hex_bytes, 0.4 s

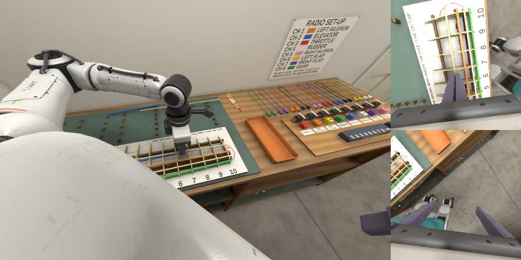R 313 231 -18, 0 100 0, 83 0 -56, 128. L -51 428 270, -3 100 -1, 20 0 -98, 3. Base. Head 34 49. Camera 500, 0 75 66, 100 0 0

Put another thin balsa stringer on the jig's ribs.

800800800800800800000801801827800800809FFF800800800800800
